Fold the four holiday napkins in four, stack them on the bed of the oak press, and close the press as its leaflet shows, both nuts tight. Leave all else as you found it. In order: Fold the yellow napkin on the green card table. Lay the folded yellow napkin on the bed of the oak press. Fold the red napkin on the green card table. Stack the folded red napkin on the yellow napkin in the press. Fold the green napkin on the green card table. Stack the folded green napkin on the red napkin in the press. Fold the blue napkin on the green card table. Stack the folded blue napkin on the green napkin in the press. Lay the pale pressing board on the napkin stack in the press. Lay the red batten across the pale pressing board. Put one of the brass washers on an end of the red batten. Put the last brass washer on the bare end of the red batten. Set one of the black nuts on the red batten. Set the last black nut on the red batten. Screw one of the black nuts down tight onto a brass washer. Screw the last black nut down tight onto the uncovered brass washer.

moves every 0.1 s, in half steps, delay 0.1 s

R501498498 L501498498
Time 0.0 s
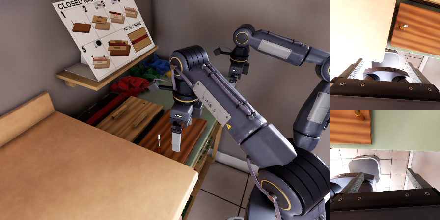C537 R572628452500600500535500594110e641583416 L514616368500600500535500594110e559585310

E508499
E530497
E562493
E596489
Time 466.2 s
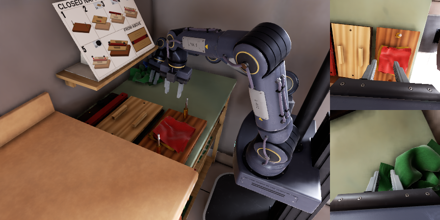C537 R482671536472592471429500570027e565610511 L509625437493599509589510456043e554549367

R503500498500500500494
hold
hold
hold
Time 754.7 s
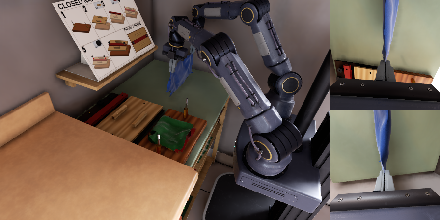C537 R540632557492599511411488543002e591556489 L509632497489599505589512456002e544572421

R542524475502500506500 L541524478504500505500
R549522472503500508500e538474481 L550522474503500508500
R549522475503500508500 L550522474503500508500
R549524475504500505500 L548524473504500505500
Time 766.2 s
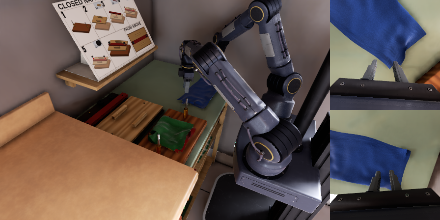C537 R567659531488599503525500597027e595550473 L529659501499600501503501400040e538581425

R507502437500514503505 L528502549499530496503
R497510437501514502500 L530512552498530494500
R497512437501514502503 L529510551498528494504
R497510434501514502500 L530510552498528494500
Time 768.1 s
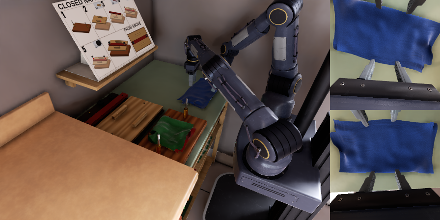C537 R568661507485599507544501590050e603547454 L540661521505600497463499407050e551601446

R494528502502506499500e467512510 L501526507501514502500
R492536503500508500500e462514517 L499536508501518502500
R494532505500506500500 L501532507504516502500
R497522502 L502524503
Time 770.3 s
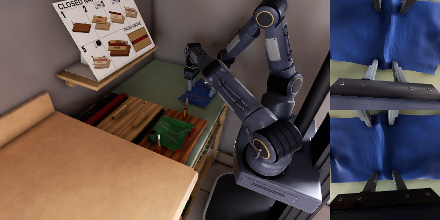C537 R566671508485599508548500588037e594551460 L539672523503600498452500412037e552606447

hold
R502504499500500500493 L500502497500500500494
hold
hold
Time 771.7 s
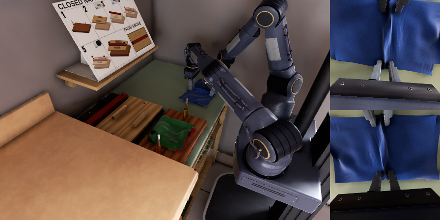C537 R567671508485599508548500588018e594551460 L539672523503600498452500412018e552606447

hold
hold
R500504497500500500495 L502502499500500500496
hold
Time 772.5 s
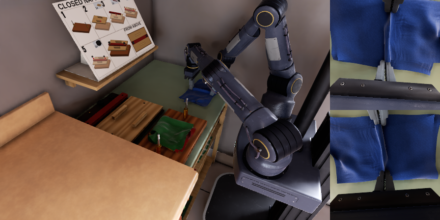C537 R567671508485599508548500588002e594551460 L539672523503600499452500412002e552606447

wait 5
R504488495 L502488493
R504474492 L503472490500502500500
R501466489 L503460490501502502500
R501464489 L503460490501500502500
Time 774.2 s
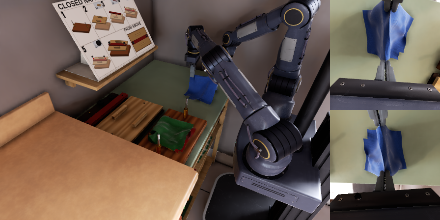C537 R567646505482598507534500594002e613545446 L538646516502600500466501406002e549588438

R526438468501480502500e558502460 L520436447502480499500e482444443
R526438468503480500500 L518436445502480499500
R524436466503478500500 L520434444500480497500
R523440467500480500500e561504481 L520440447500480497500
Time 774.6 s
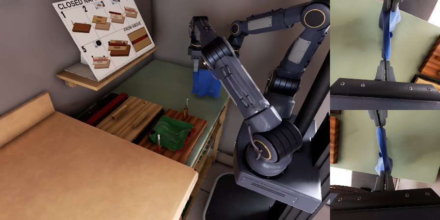C537 R572633499479598506521499598002e627545437 L541633506503600501479502402002e545575427

R515464481500488500500e540500497 L513464467499488498500
L506486488
hold
hold
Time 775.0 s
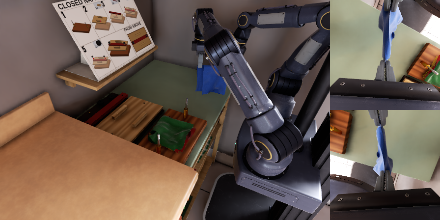C537 R575624495479598504511498599002e635546435 L544624498504600501489502401002e545569420

hold
hold
L502498499501498502500
hold
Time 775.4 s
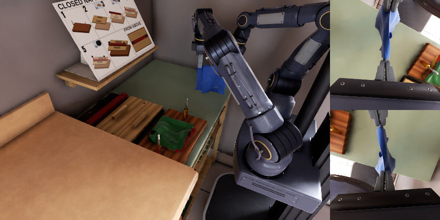C537 R575625495479598504511498599002e635546435 L543625499504600501489501401002e545569420

hold
hold
hold
hold
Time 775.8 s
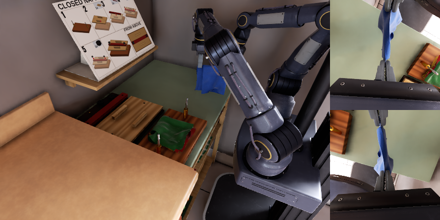C537 R575625495479598504511498599002e635546435 L543624499503600501490502401002e546569420

hold
hold
hold
hold
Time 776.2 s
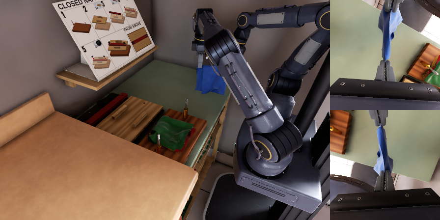C537 R575625495479598504511498599002e635546435 L543624499503600501489502401002e546569420

hold
hold
hold
hold
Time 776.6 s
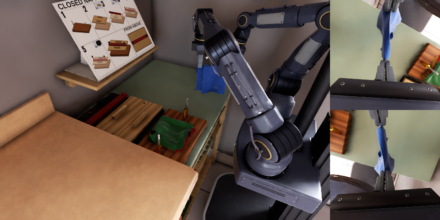C537 R575625495479598504511498599002e635546435 L543625499503600501489502401002e546569420

hold
hold
R497496480499486498500 L499498463500486497500
R491496459500472497500 L496496430500472497500
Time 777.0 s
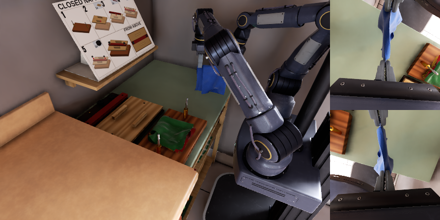C537 R575625495479598504511498599002e635546435 L543625499503600501489502401002e546569420

R488494449500464497500 L493494412500466497500
R489496450500464497500 L494496414499466496500
R490496452499466496500 L495496418499466496500
R489496450499466496500 L495496415498466497500
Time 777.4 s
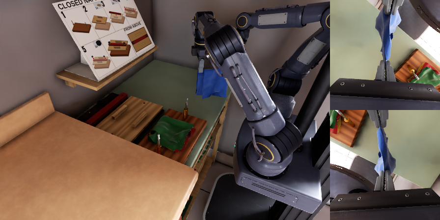C537 R572624486481598500489498599002e640545436 L542624483505600503511502401002e543560404

R490496452499466498500 L495496415498466497500
R490496452498466497500 L497496414499466496500
R490498442498466497500 L503496409498466494500
R490498432496466495500 L507498401495466494500
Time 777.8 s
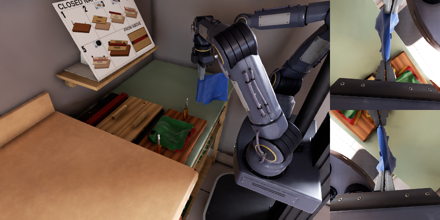C537 R570623476484599494464500593002e643545439 L541624466507600504536501407002e546553386

R492498428495466496500 L512498397494466495500
R492500428494466495500 L513498399494466495500
R492500428494466495500 L513498399494466495500
R492500431496468495500e487498503 L513500402495468494500
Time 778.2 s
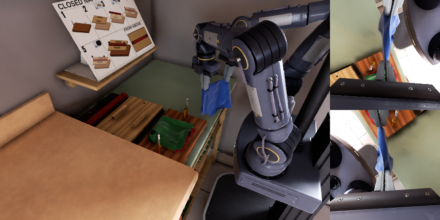C537 R568623461490599488442504581002e644544442 L543623444510599503558496419002e555548368

R491498429496466495500e485500497 L514498401495468494500
R491500426494466495500e478500494 L513500399494468495500
R491506429494472495500 L509504407494472495500
R489512430494480495500 L505512415492478493500
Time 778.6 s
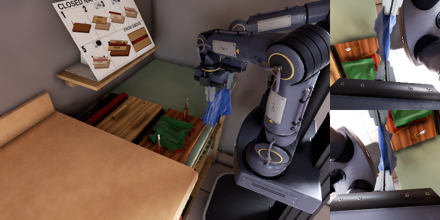C537 R565624446498599483424509565002e640544442 L545624423514599502575491435002e569546353

R486514430492482493500 L503514419492482493500
R485514431492482493500e462508471 L503514419492482493500
R487514431492482493500e463512468 L503514419492482493500
R487516431494484495500 L502518420492484493500
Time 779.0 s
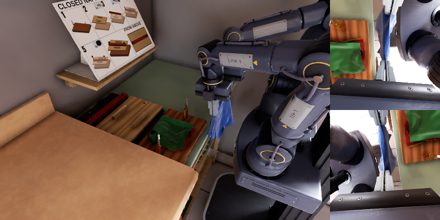C537 R562626432505598479416516553002e633545437 L546626406518598500584485447002e581546346

R487524444495490496500e468508484 L495524438496490495500
R486532455e468506492 L489530453
R483534462e470508488 L485534461
R481532466e469508489 L481532466
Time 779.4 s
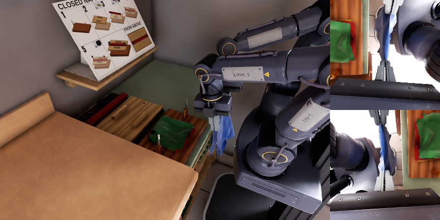C537 R559632419510597477413520545002e626547433 L545632392522598499587480455002e587546345

R472522486499500498500e460504503 L473524488497500500500
R463512511498500497500 L460514511496500498500
R457506526 L456506524498500497500
R457506526499500498500 L457504526
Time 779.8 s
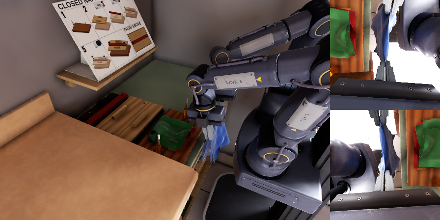C537 R553637416511596476413522545002e618548432 L539637388523597498587479455002e581545347

R462504522499500498500 L462502522499500498500
R462504522499500498500 L462504522
R462504522499500498500 L462504522499500498500
R460504523498500497500e454518500 L460502523499500498500
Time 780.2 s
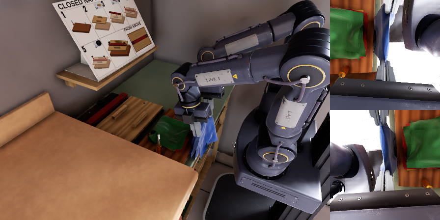C537 R544638420513596475414523545002e608551433 L529638393525597497586476455002e569546351

R463498521498500497500 L462498522498500497500
R466492519498500497500 L467494520498500497500
R467490520498500497500 L469490519498500497500
R469490519498500497500 L469490519499500496500
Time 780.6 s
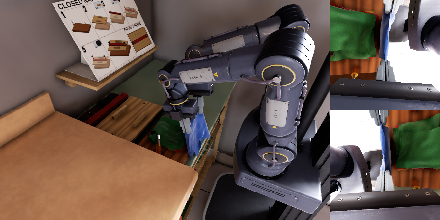C537 R535638425515595474414526545002e600554434 L521638397527596496586474455002e560548355

R468490517498500497500 L466490519499500496500
R468492517498500497500 L468490517498500497500
R471496518498500497500 L472496516498500497500
R478502514499500496500 L478502514498500497500
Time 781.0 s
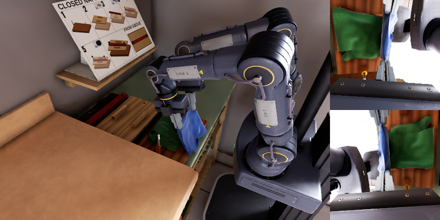C537 R528636428518594472415529544002e592557437 L513636401530595495585471456002e552551359

R480504513499500496500e468520502 L480504513498500497500
R480504513498500497500e470520503 L480504513
R478506514498500497500 L478506514498500497500
R480506513498500497500 L480506513
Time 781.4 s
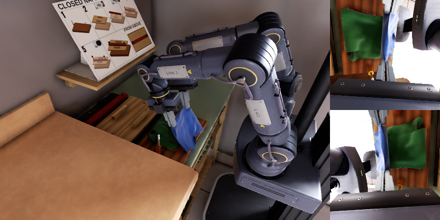C537 R523637431521593471416532544002e586561438 L508637404532594493584468456002e546553362

R480506513498500497500 L480506513499500496500
R481504512 L481504512
R489502509499500498500 L488502507499500498500
hold
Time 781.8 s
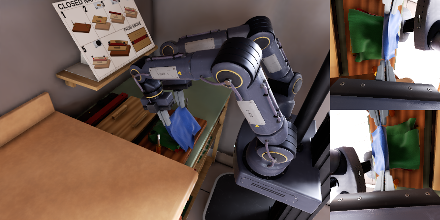C537 R518639434523593470417535543002e580564441 L503639407535593492583465456002e541556366

R503498500
hold
hold
hold
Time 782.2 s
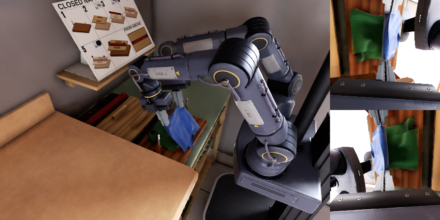C537 R517639434523592470417535543002e579565441 L503639407535593492583465456002e540557366

R502498503 L502498503
L504498505
R502498503
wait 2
R492508506498500497500 L492506506498500497500
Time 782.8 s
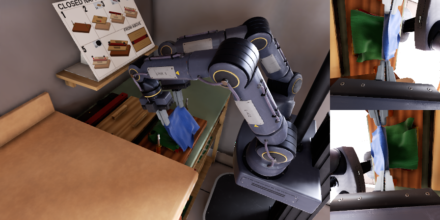C537 R517639435523592470417535543002e579565441 L503639407535593492583465456002e540557366

R483516511498500494500 L483516511497500492500
R477522516497500492500 L477522516497500492500
R478520514497500492500 L477520513497498492500
R480520513495500494500 L480518513495500494500
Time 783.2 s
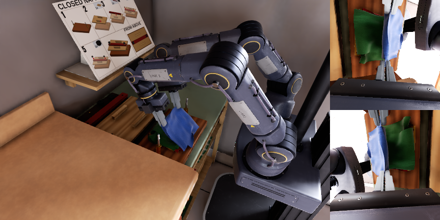C537 R514642436527591469418539543002e574569444 L499642409539592490581461457002e535560370

R480520510495500494500 L481520512495500494500
R483518511 L483518511
R487518510498500497500 L486516508500500497500
R491514507 L491516507500500497500
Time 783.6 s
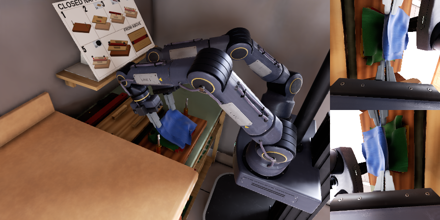C537 R509646439531589466420544542002e567576447 L495646412543590488580456459002e529566374

R491516507499500498500 L491516507
R489516509499500498500 L489516509499500498500
R491516507499500498500 L489516509498500497500
R491516507499500498500 L491516507
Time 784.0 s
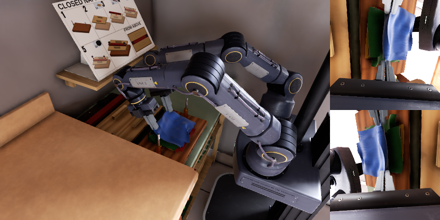C537 R506650440532588465421545541002e563581450 L492650413544589488579455458002e525570377

R489516506500500497500 L491514507499500498500
R489516509499500496500 L491516507499500498500
R491514507 L489514506
R495510504 L495510504499500498500
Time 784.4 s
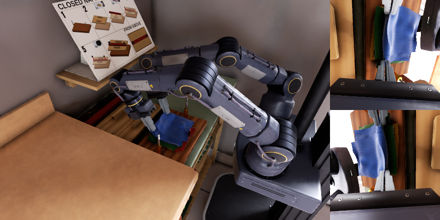C537 R504653442535587465422547541002e560586452 L489653415546588487578453459002e522574380

hold
R503498500
hold
hold
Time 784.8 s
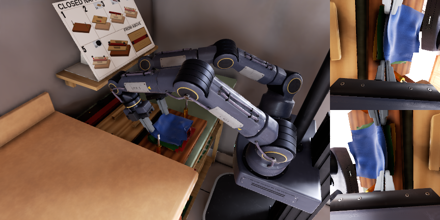C537 R503655442535587465422548541002e559588453 L488655415547587486578452459002e521576380

hold
R501498502500500500511 L501496502500500500511
R501498502500500500516 L500496503500500500515
R501498502
R501498502500500500520 L501498502500500500520
R501498502 L501498502
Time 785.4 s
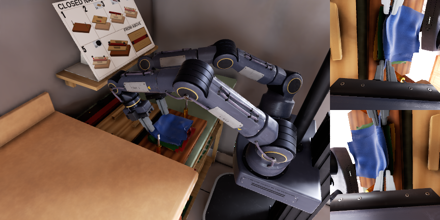C537 R502655442535587465422548541011e559588453 L488655415547587486578452459013e521576381

R501498502 L500498503
R500498503 L498498501
R498498504 L497498502
R494498505 L494498505
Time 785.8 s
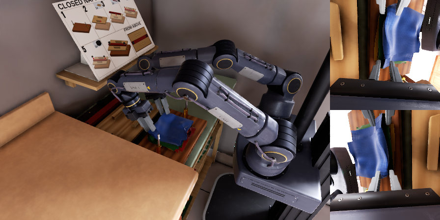C537 R502655442535587465422548541022e558589453 L487655415547587486578452459022e521576381

R491498507 L491498507
R489498509 L489498509
R489498509 L489498509
R488500507 L488498507
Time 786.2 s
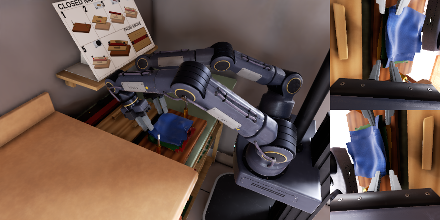C537 R500654444535587465422548541022e557592455 L485655417547587486578452459022e519578383

R489494506 L489494506500500503500
R494476505502500506500 L494474505503500508500
R498452504505500514500e518462484 L497452502505500514500
R501440502508500517500e526450478 L501440502508500517500
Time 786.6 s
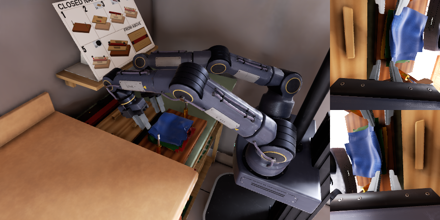C537 R497653445534588465422547541022e555595458 L482653418545588487579454459022e519579384

R501438502509500518500e527450482 L500440503508500517500
R500442503508500517500e527456486 L500442503508500517500
R500444503507500515500 L500444503507500515500
R501464502505500509500 L501462502505500509500
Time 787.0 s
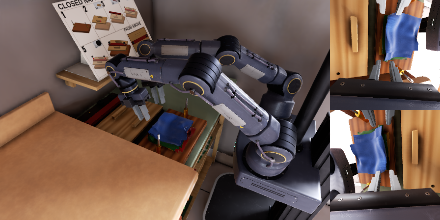C537 R496641445522593471417534544022e561584453 L482641418534594492583466457022e526570379

hold
hold
hold
hold
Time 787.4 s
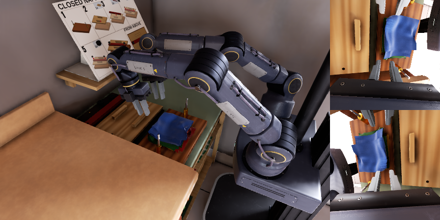C537 R496636445519594473415530544022e563581452 L481636418530595494585470456022e528567378

R506498501 L504498499
R506498501
hold
hold
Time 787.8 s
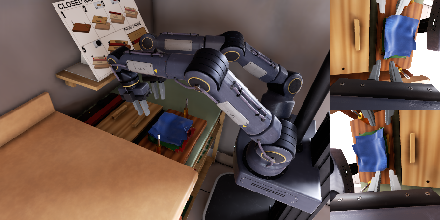C537 R496636445519594472415530544022e563580452 L482636418530595494585470456022e528567378

R523486507496500508513 L497502512503500508505
R545472513495500516525 L491504525504500515509
R558462516495502519500 L492504532503502518500
R555466516493502518538 L489504531503502518514
